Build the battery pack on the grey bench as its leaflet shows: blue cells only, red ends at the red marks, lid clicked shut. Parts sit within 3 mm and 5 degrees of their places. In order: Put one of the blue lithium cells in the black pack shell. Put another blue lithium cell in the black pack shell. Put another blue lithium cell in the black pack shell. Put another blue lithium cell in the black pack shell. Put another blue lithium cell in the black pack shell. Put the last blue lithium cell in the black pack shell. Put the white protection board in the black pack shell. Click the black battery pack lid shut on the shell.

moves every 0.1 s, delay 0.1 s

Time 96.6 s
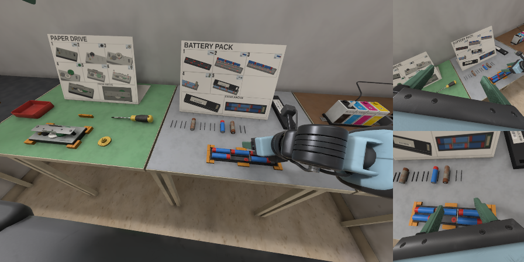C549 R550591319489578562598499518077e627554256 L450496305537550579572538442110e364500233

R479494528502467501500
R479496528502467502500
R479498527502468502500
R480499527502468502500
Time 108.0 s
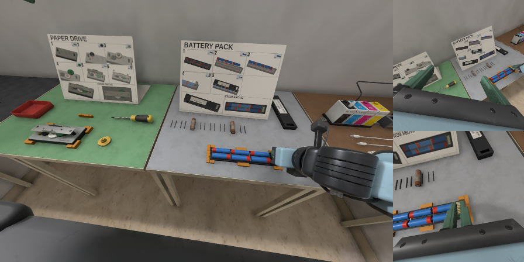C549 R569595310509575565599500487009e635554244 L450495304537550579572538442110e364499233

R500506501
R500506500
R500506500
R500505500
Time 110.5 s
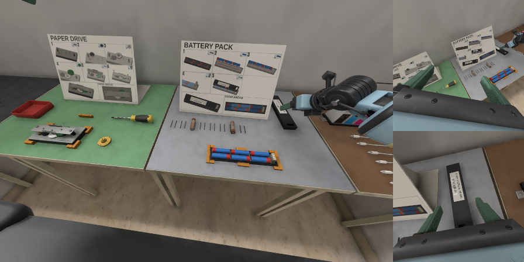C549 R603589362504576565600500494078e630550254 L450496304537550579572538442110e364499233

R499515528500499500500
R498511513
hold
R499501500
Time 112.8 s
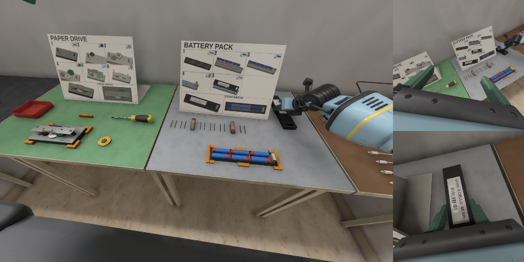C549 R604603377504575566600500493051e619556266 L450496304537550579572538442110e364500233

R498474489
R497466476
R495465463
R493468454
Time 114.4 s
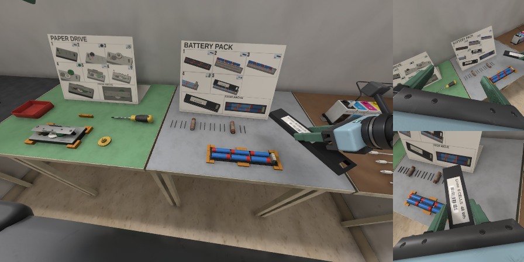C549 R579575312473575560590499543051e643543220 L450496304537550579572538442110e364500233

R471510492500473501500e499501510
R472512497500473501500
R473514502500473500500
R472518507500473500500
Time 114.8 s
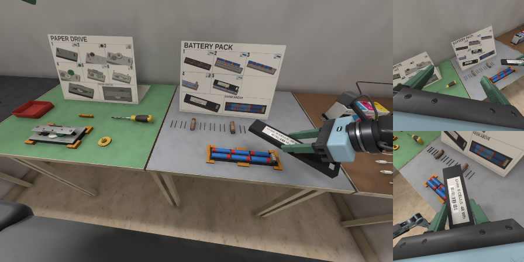C549 R566579308451575544566500575051e642544224 L450496305537550579572538442110e364500233

R472520511500474500500
R473522516500475500500
R475524519501477500500
R480524516501482500500e481512534
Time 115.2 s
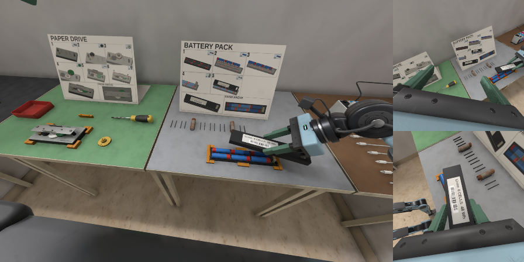C549 R554588312438576521532500595051e636550241 L450496305537550579572538442110e364500233

R487521512501488500500
R495512506
R499504502500499500500
hold
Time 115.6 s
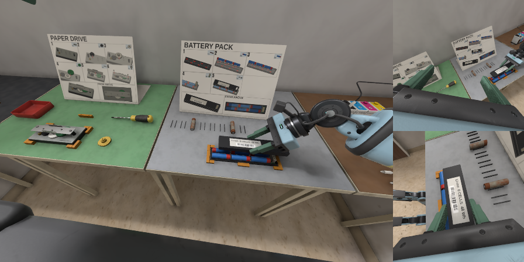C549 R548596318435576509513500599051e630554251 L450496305537550578572538442110e364499233

hold
R494499495
R487499490500499500500
R485500487
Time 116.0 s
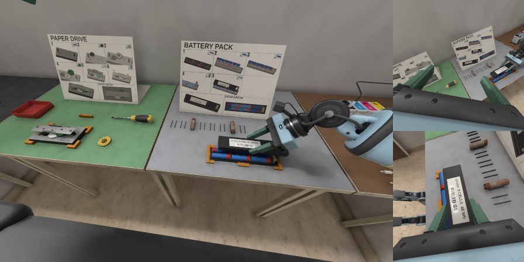C549 R547596317435576509513500599051e630554251 L450496305537550579572538442110e364500233

R486501488
R490504491
R494506495
R497508498
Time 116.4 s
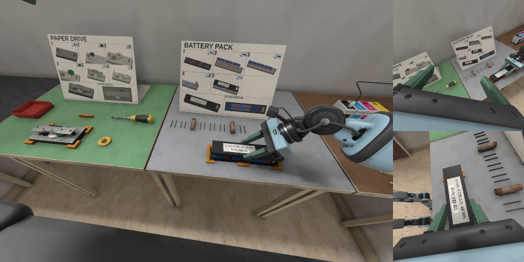C549 R541596313435576508512499599051e630555252 L450496305537550579572538442110e364500233

R499509499
R500506500
hold
R500500500
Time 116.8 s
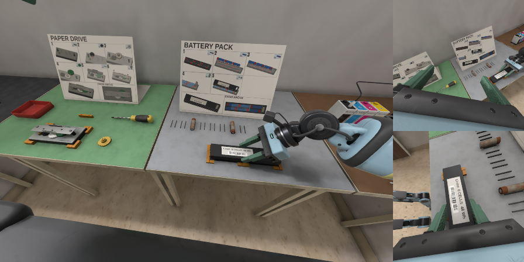C549 R540600312435576508512500599051e630556252 L450496305537550578572538442110e364500233

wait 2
R500502500
R500504500
R500506500
R501505500
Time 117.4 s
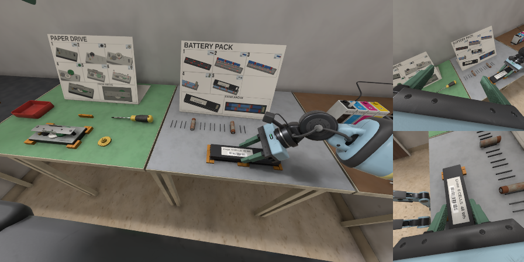C549 R540601312435576508512500599051e630557252 L450496305537550579572538442110e364500233

R500505500
R500506500
R500508500
R500510500
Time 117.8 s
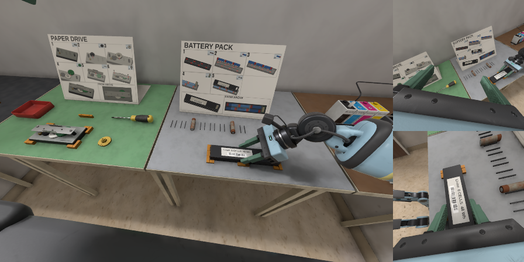C549 R541602312435576509512499599051e630557252 L450496305537550579572538442110e364500233

R500512500
R500514500
R500501501500500500500
R500501500499500499500
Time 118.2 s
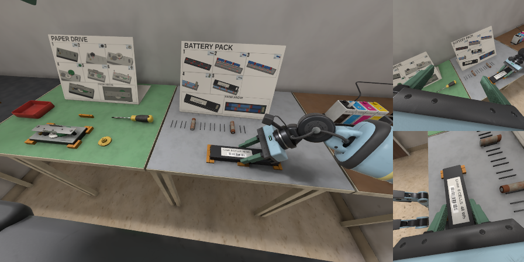C549 R540602313435575509512499599051e630558252 L450496305537550579572538442110e364500234

hold
R500501500
hold
hold
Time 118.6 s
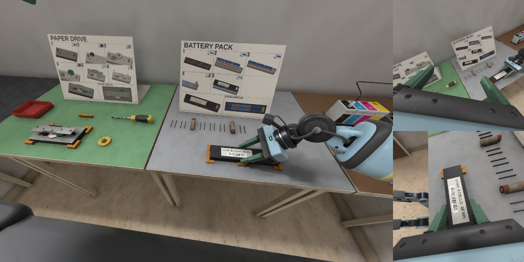C549 R540602312435575509512499599051e630558251 L450496305537550579572538442110e364500233

R500499500
R500497500
R500497500499500499500
hold
hold
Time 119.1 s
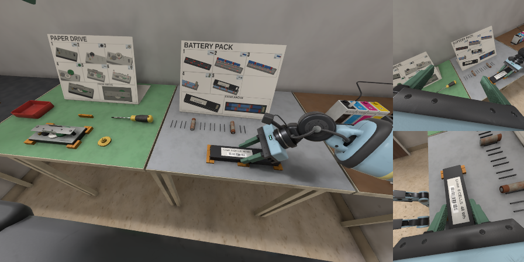C549 R540602312435576508512500599051e629557252 L450496305537550579572538442110e364500233

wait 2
R500501500
R500502499500500501521
R501502499
hold
R500501500
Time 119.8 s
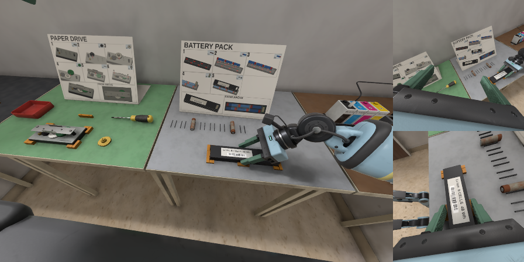C549 R540602312434575508512500599065e630558251 L450496305537550579572538442110e364500233

R500499500
R503486500500501499500
R507471500500502499518
R517458500499506499500
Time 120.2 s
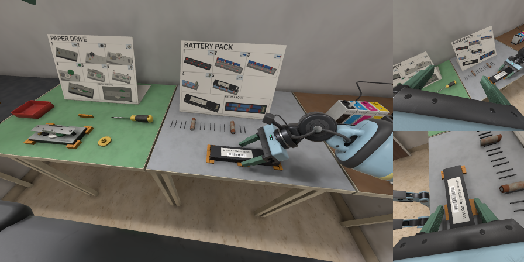C549 R541600312435576508512500599072e630557251 L450496305537550578572538442110e364500233

R528451499499511499500
R536451498499514499500
R538456497499516499500e516477470
R533467498499514499500
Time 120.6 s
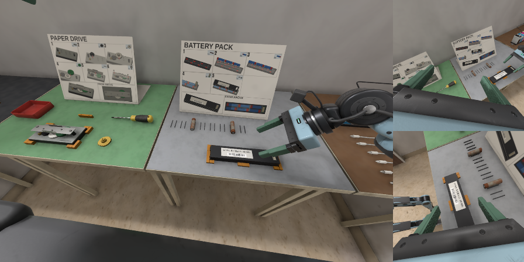C549 R552580311438577517527501596090e636548243 L450496305537550579572538442110e364500233

R525478499499510499500
R513489500499505500500
R504497500500502500500
hold
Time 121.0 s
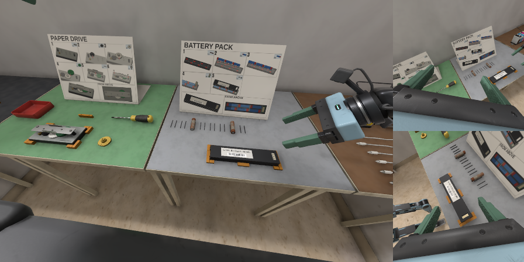C549 R563570310442577526542501591090e639543235 L450496305537550579572538442110e364500233

hold
R500500500
hold
hold
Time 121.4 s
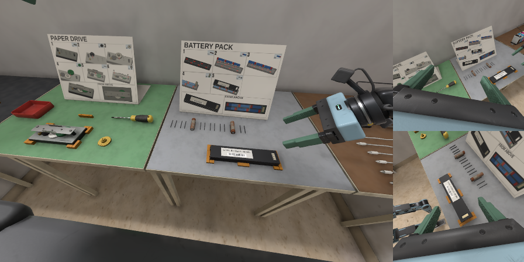C549 R563570310442577526542501591090e639543235 L450496305537550579572538442110e364500233

hold
hold
hold
hold
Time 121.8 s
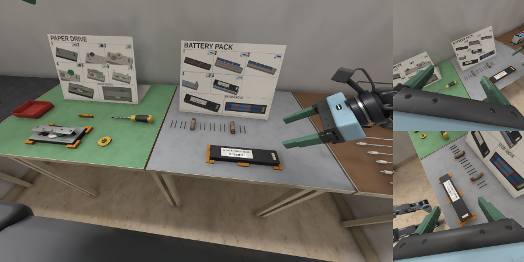C549 R563570310442577526542501591090e639543235 L450496305537550579572538442110e364500233

done
